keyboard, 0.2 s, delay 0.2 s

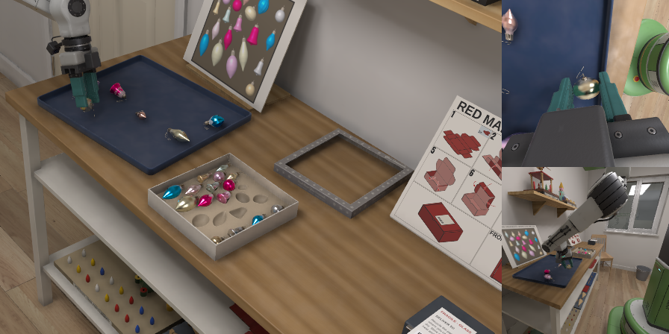R -311 1019 1639, 20 91 -35, -42 -24 -87, 38. Base. Camera 1087, 5 59 81, 100 -9 0

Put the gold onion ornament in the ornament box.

> d39 r7 s25 i2 q5 j1 x2
